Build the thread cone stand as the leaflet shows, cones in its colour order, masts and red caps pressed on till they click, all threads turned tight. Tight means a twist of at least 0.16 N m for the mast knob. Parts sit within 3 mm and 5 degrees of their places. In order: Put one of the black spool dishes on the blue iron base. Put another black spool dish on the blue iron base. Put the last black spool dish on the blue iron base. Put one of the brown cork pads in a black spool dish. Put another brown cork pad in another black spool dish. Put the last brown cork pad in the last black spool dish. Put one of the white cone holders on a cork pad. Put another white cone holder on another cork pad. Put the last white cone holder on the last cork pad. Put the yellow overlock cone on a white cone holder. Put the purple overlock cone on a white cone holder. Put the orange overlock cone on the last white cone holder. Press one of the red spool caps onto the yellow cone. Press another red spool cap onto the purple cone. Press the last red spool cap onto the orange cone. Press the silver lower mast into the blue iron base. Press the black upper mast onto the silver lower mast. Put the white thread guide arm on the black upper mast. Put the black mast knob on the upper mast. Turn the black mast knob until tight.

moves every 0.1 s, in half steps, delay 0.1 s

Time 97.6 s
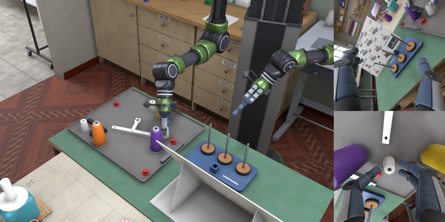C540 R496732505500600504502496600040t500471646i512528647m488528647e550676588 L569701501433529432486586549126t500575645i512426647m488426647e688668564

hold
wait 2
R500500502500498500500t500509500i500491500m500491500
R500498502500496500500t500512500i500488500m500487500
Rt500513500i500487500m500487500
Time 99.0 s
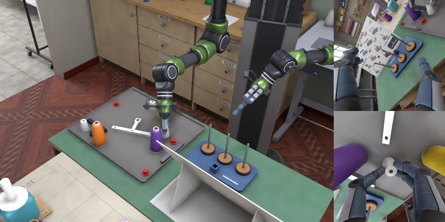C540 R496731505500600503499497600017t500483645i512517646m488517646e550676588 L569701501433529432486586549126t500575645i512426647m488426647e688668564

R544426479500478500500
R570408464500468500500
R589398454500460500500
R601394448500454498500t500514494i500489496m500487495
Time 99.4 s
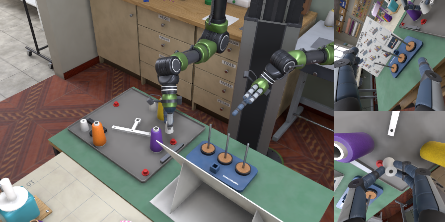C540 R503720501499600503487496599017t500483645i512517646m488517646e549676587 L569701501433529432486586549126t500575645i512426647m488426647e688668564

R607394446500450498500
R607394446500448498500
R607394446500448500500
R605398448502450500500
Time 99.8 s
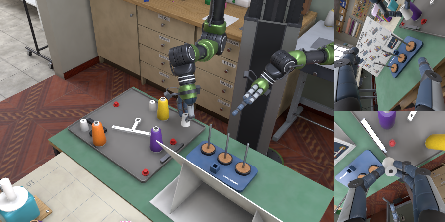C540 R522701490498600503457496590017t500483644i512517646m488517646e546676579 L569701501433529432486586549126t500575645i512426647m488426647e688668564

R601410450502454498500
R584444458502462498500
R563484469500470498500
R536516484
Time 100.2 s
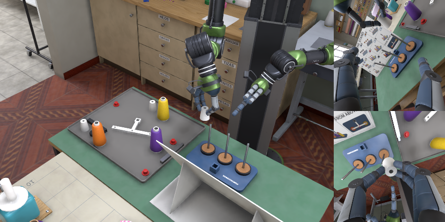C540 R535690483497600503439496579017t500483644i512517646m488517646e545674569 L569701501433529432486586549126t500575645i512426647m488426647e688668564

R517528494
R504522502
R500512502
hold
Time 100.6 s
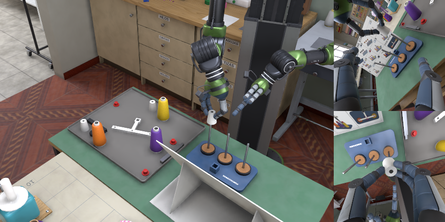C540 R539694482497600503435496576017t500483644i512517646m488517646e545674570 L569701501433528432486586549126t500575645i512426647m488426647e688668564

hold
hold
hold
R502502502504500504500
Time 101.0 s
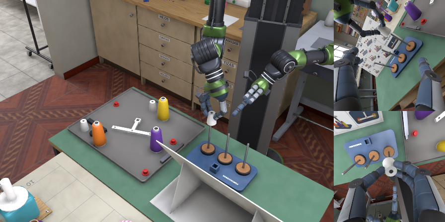C540 R539694481497600503435496576017t500483644i512517646m488517646e545674570 L569701501433529432486586549126t500575645i512426647m488426647e688668564

R502506502509500507500
R502514500511500509500
R500524500511500509500
R500540502
